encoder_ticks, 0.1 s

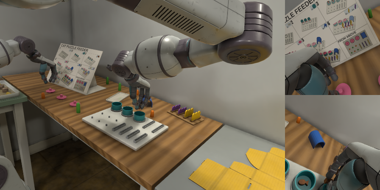R joints 77 47 -106 122 21 -80 106, 550 -147 88, 3 -1 -100, 96 -26 3, 2, tips 20 47 153, 34 70 154, 8 68 153. L joints -2 38 12 111 35 -67 10, 534 493 81, 1 0 -100, -100 -8 -1, 22, tips 21 -37 153, 34 -79 155, 9 -80 155. Torso joints 562. Base. Camera -222 -571 473, 83 44 -35, 49 -87 8
2926,2586,842,3431,2283,1138,3258,2,20,47,153,34,70,154,8,68,153,2028,2485,2182,3312,2442,1288,2158,22,21,-37,153,34,-79,155,9,-80,155,562,0,0,2048

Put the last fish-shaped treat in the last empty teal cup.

2923,2618,827,3443,2261,1182,3237,0,23,53,151,32,64,153,8,68,154,2030,2486,2182,3312,2442,1288,2159,22,22,-38,153,34,-80,155,9,-80,155,562,0,0,2048
